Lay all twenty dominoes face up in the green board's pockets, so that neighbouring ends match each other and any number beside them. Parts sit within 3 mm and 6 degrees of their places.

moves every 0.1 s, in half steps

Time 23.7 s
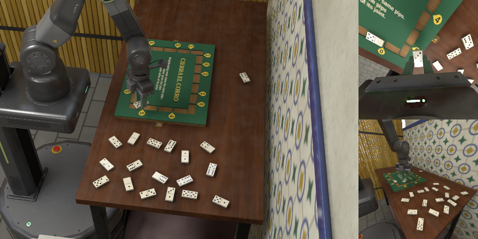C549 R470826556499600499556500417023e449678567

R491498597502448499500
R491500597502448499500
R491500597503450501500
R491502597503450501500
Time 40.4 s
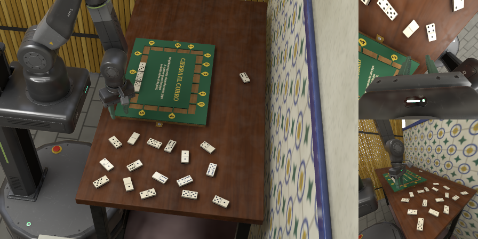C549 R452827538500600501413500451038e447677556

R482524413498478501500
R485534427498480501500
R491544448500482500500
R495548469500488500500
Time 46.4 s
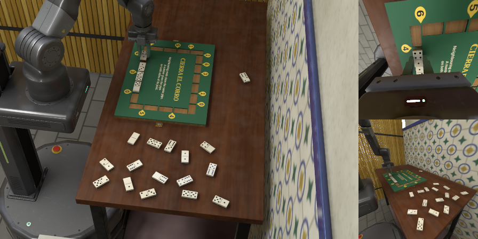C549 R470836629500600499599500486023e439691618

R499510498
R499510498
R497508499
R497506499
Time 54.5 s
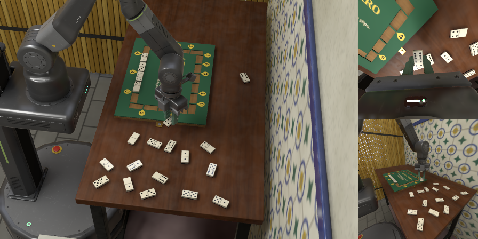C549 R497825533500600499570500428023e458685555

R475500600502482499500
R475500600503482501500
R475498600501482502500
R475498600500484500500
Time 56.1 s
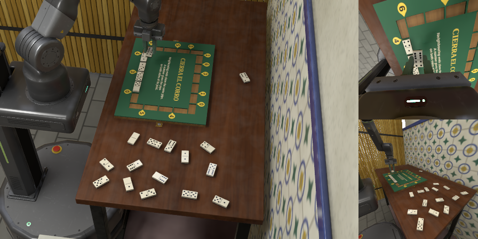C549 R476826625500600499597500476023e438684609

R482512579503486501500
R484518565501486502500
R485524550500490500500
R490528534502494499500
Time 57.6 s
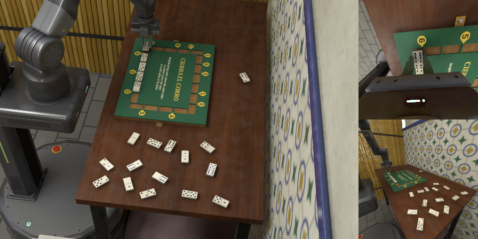C549 R472836642500600500599500486023e437694623

hold
hold
R499502498
R499508498
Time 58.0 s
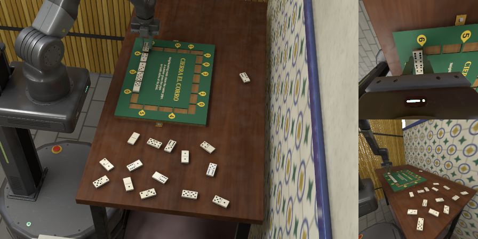C549 R472837642500600500599500486023e437694623

R498510501
R498510501
R499510498
R499508498
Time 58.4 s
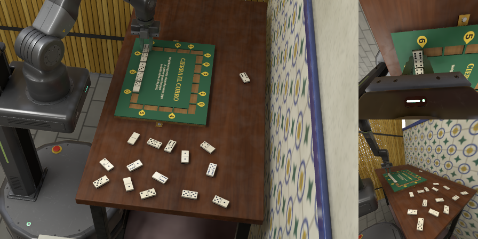C549 R472839642500600500599500486023e438696624

R499502498
hold
hold
R499498498500500500515
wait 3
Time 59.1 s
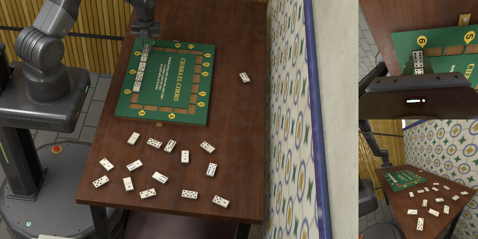C549 R472839642500600500599500486032e439696625

hold
R499500498
R499492498
R499478498
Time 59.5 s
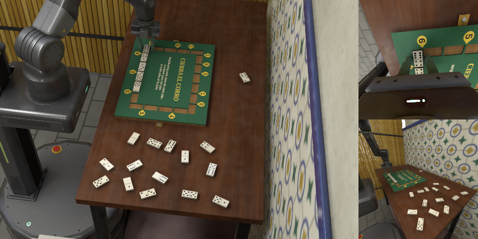C549 R472838642500600500599500486038e438696624

R508462494
R523448488500498500500
R546448481500494500500
R572462470500492500500
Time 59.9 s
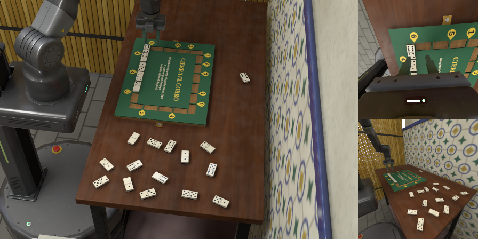C549 R480828639500600500599500489038e438690617

R589476463500490500500
R593486462500488500500
R594492463500486500500
R595496462499488498500
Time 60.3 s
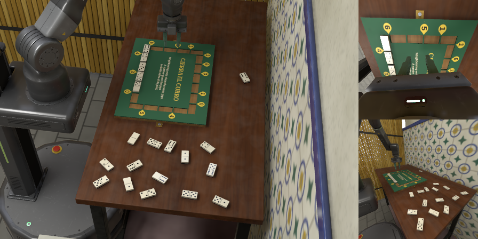C549 R501825631499600500600501499038e448692610

R594498461499488498500
R593498462499488498500
R593500462500488500500
R593498462500488500500
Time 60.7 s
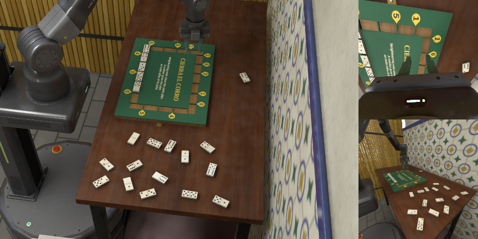C549 R522826622499600500600501508038e460698605

R593498462499488498500
R593498462501488497500
R593498462502488499500
R593498462500488500500
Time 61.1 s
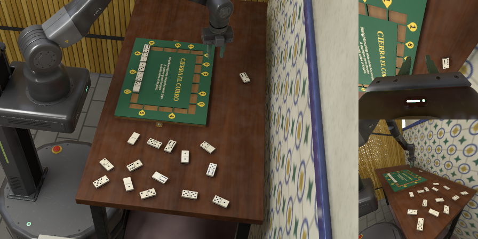C549 R540826615499600500599501516038e471707599

R593502462499488498500
R591508462499488498500
R583516464501488497500
R571528468501488497500
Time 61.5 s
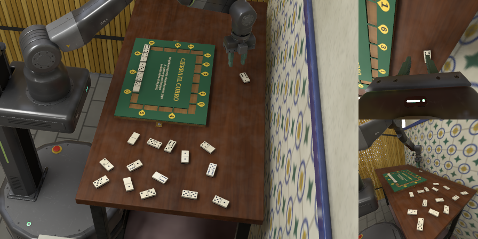C549 R562829606500600500596500526038e481721595

R555538476500490500500
R537546485500492500500
R520544490
R506536495
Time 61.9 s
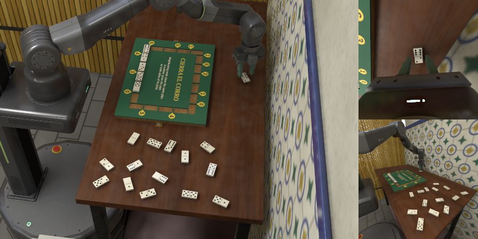C549 R569838603499600500595501531038e488735593

R499528498
R498518501
R498510501
hold
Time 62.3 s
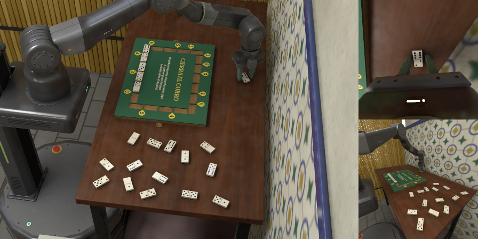C549 R570842603500600500595500531038e489738593

hold
hold
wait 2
R496496497
hold
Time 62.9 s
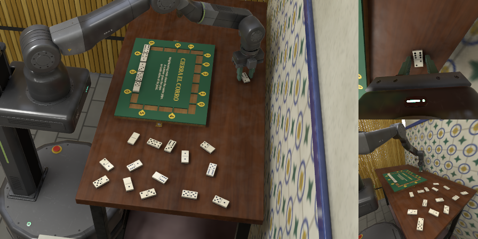C549 R569842603500600500595500531038e489738593

hold
hold
R497498499500500500477
hold
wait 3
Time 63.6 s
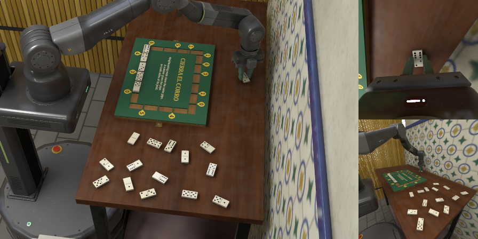C549 R569842603500600500595500531024e489738593

hold
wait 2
R499490498
R499476498
R492458502500496500500
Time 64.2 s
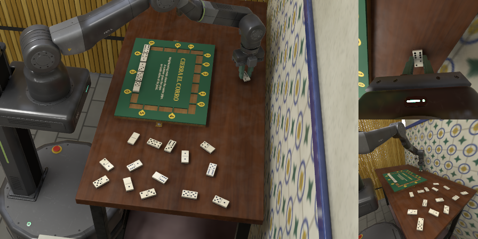C549 R569839603500600500595500531023e488737593

R480442508500492500500
R457438517500484500500
R434446529500476500500
R415462537500470500500
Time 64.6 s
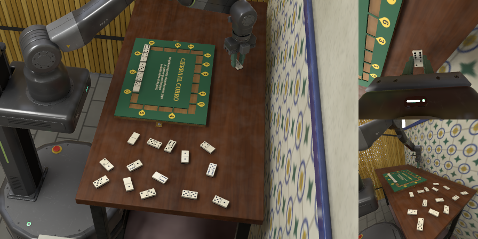C549 R558827608500600500589500545023e482722595

R406478541500468500500
R405488542500466500500
R406494541500466500500
R406496541501466502500
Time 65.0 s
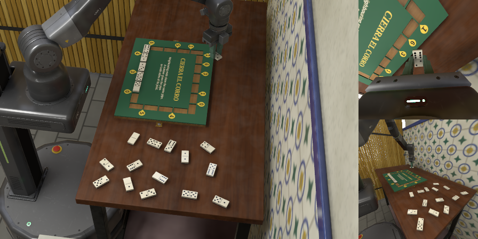C549 R538825618501600500575500566023e470708600

R405496542501466502500
R405498542500466500500
R405498542500466500500
R405498542501466502500
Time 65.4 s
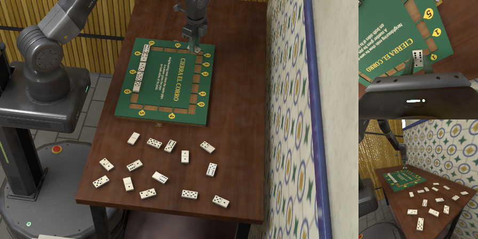C549 R517825628500600500555500583023e459699606

R405498542501466502500
R406498541500466500500
R408502540500466500500
R415506537500468500500
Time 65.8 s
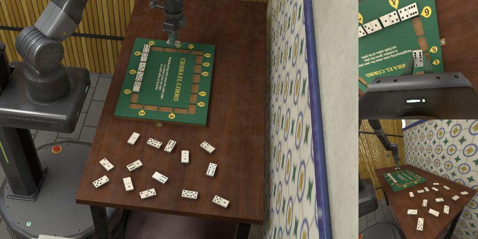C549 R497826637500600499532500595023e448693612

R424510532501470502500
R436516528501474502500
R448524522500480500500
R464530514500488500500
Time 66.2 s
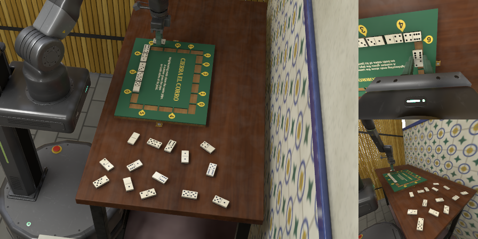C549 R484831643500600499514501599023e442693618

R481530507
R493524504
R497516499
R499508498
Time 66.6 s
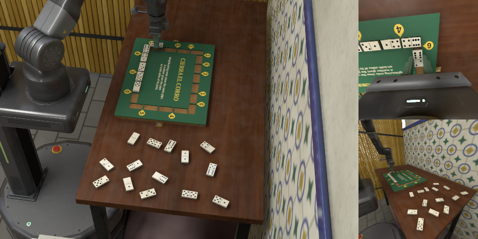C549 R483835644500600500514500599023e442696622

hold
hold
hold
R497502499
R497508499
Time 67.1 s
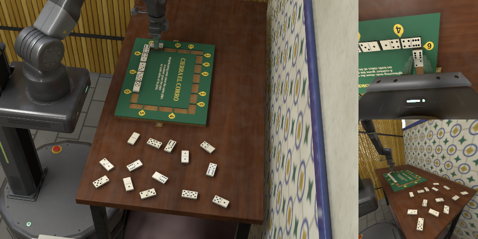C549 R483836644500600500514500599023e443697622

R497512499
R497510499
R499508498
R499506498
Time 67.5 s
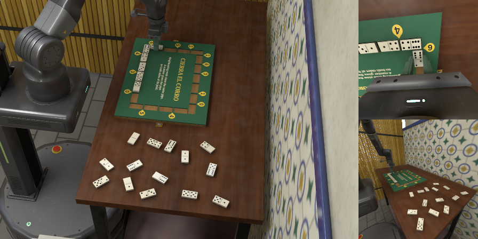C549 R483839644500600500514500599023e444699623

hold
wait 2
R499498498500500500515
hold
hold
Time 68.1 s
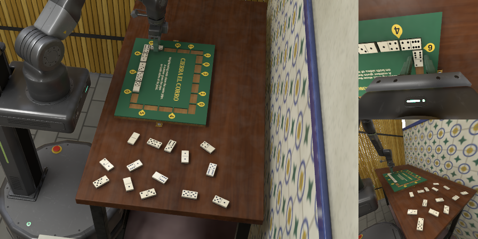C549 R483839644500600500514501599038e444699623

hold
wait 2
R499492498
R499478498
R496462488502504499500
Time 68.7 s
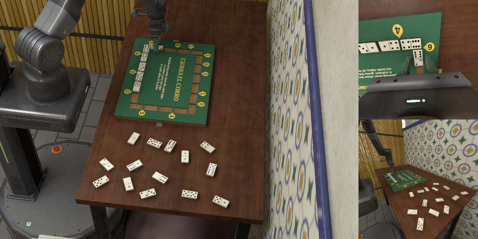C549 R483837644500600500514500599038e443697623

R491448473502512499500
R484450447500520500500
R479462419500530500500
R474476401500536500500
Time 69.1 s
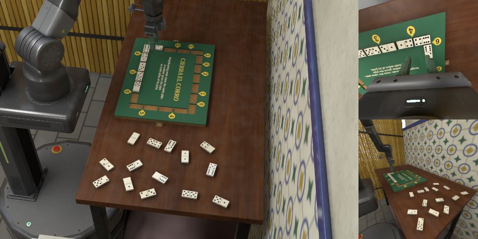C549 R480827633500600500528500596038e439688613

R473486395500540500500
R473492395498542501500
R473496395498542501500
R470498394500542500500
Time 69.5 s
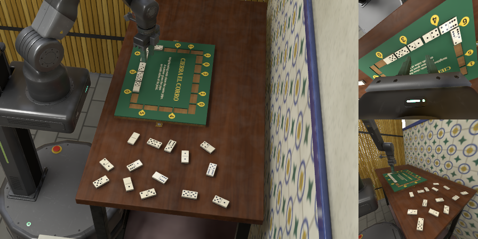C549 R474825610500600500557500582038e439681602

R470500394500542500500
R473500395498544501500
R473500395498544501500
R473498395500542500500
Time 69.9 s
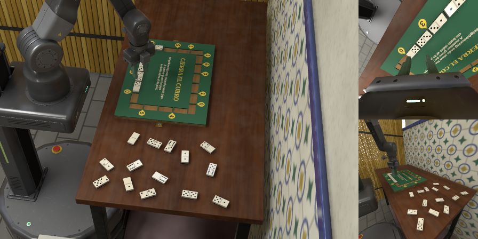C549 R468826587500600500581500559038e441678590

R473498395499542498500
R473500395497542499500
R471500396498542501500
R473500395500542500500
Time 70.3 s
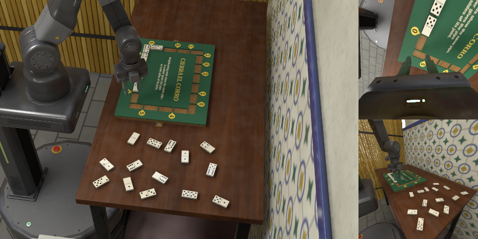C549 R462825564500600500595500530038e445677576

R473498395500542500500
R473498395498542501500
R473500395498542501500
R473500395498542501500
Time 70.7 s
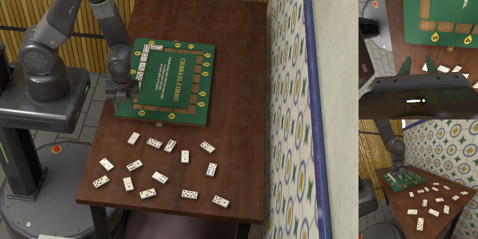C549 R455825541500600501600500498038e446676558

R475500394497542499500
R475500394497542499500
R475500394498542501500
R473498395498542501500
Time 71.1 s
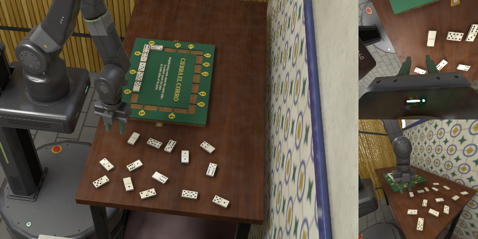C549 R449826518500600501594500466038e443677539

R475500394498542501500
R474504396498542501500
R475508398498542501500
R478516408498540501500
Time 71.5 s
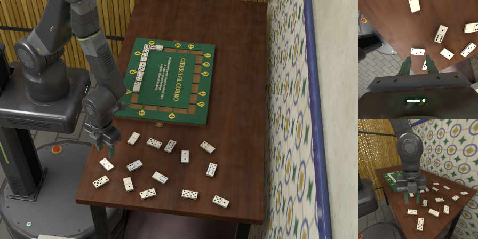C549 R443826496500600500578500438038e437679522

R482528421498538501500
R487540439498532501500
R491546460498524501500
R495546478499514498500
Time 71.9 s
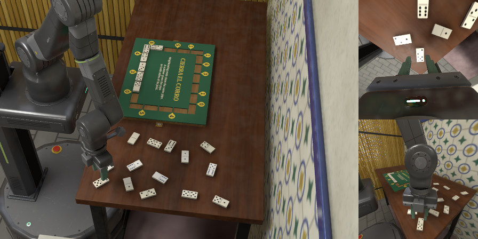C549 R440835482500600500561500420038e438687508

R498538492499506498500
R499528498
R501518502
R499510503
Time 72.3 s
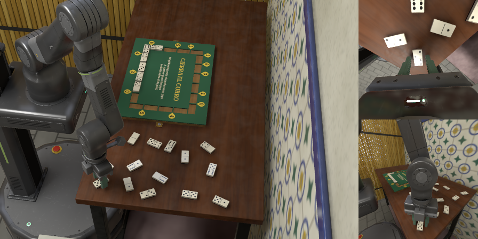C549 R440842481500600500558500419038e442693503

hold
R498500501
hold
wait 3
R501500506
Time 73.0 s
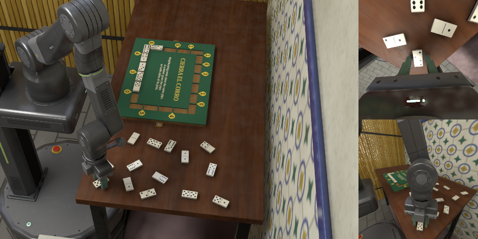C549 R440842481500600500559500419038e442694502

hold
hold
hold
R500498500500500500477
hold
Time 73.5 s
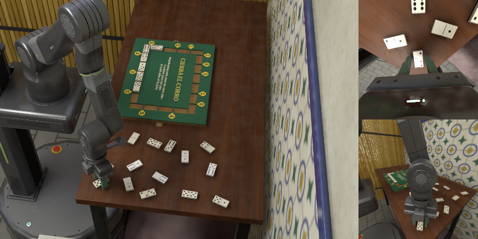C549 R440842481500600500559500419038e442694503

hold
R499498503
hold
hold
